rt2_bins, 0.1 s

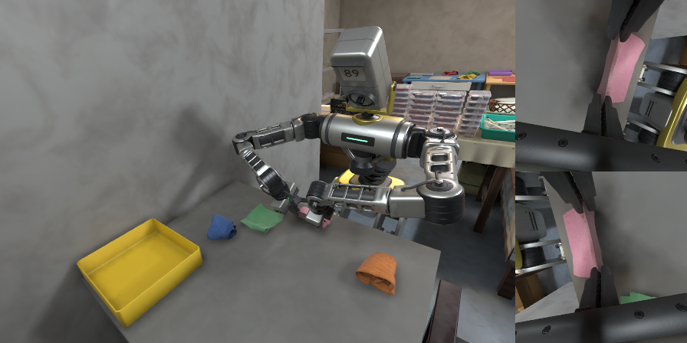R 297 -133 48, -47 15 -87, 88 7 -47, 3. L 290 -36 47, -45 -22 -87, -88 -7 47, 3. Base. Camera 943 330 637, -63 -63 -45, -68 73 -8

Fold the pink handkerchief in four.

0 132 128 125 128 128 128 247 132 128 125 128 128 128 245 128 128 128
